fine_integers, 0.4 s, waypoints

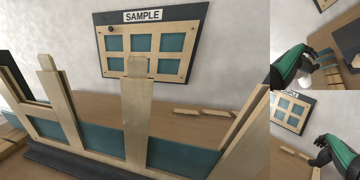R 461 -497 967, 67 23 -71, 74 -8 67, 60, tips 15 9 124, 21 84 125, 4 84 125, -13 85 122, -28 87 109. L 575 503 1032, -9 3 -100, -100 4 9, 18, tips 15 -30 124, 24 -63 125, 7 -63 126, -10 -40 66, -21 -39 60. Base. Head 0 4. Camera 260 0 1135, 91 0 -42, 0 -100 0
46119,-49679,96724,18463,18647,9713,5954,1489,938,12437,2118,8386,12511,364,8398,12506,-1265,8459,12185,-2763,8669,10938,57510,50262,103160,21455,-22306,-1322,1791,1476,-3049,12433,2379,-6336,12497,658,-6344,12551,-958,-4028,6579,-2137,-3901,5967,0,0,0,5,713

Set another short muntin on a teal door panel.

49307,-52935,94349,19963,19444,8290,5941,1461,919,12435,2114,8397,12511,368,8408,12509,-1262,8500,12186,-2758,8641,10939,57514,50274,103155,21453,-22306,-1319,1814,1472,-3033,12435,2377,-6339,12496,656,-6378,12549,-961,-4032,6545,-2078,-3895,5912,-7,6,4,5,717
